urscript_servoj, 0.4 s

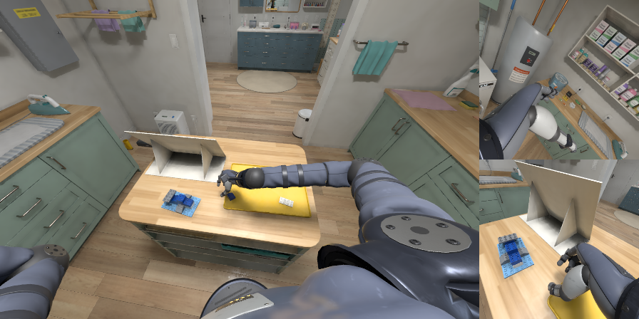R joints 48 50 -81 111 22 -43 92, 502 -100 107, 2 47 -88, 100 -3 0, 25, tips 16 19 124, 15 74 125, 7 44 74, -10 40 66, -21 39 59. L joints 53 16 32 133 -31 -102 65, 413 560 570, 89 35 -29, 38 -93 4, 96, tips 15 12 123, 21 -106 124, 4 -106 125, -13 -107 122, -28 -104 102. Torso joints 865. Base. Head -23 47. Camera 123 -31 705, 63 -26 -74, -38 -92 0
servoj([0.8377, 0.8639, -1.4103, 1.9445, 0.3826, -0.7589, 1.6122]) # right
rq_move(189) # right
set_thumb([0.016, 0.019, 0.124]) # right
set_index([0.015, 0.074, 0.125]) # right
set_middle([0.007, 0.044, 0.074]) # right
set_ring([-0.010, 0.040, 0.066]) # right
set_little([-0.021, 0.039, 0.059]) # right
servoj([0.9176, 0.2865, 0.5525, 2.3206, -0.5427, -1.7834, 1.1259]) # left
rq_move(0) # left
set_thumb([0.015, 0.012, 0.123]) # left
set_index([0.021, -0.106, 0.124]) # left
set_middle([0.004, -0.106, 0.125]) # left
set_ring([-0.013, -0.107, 0.122]) # left
set_little([-0.028, -0.104, 0.102]) # left
set_torso([0.865])
set_base([0.000, 0.000, 0.0000])
set_head([-0.3945, 0.8264])

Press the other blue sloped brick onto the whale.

servoj([0.9010, 0.9808, -1.5483, 1.8569, 0.5602, -0.4507, 1.3582]) # right
rq_move(188) # right
set_middle([0.007, 0.044, 0.073]) # right
set_little([-0.021, 0.039, 0.060]) # right
servoj([0.9193, 0.2877, 0.5511, 2.3189, -0.5442, -1.7843, 1.1259]) # left
set_base([0.000, 0.000, -0.0003])
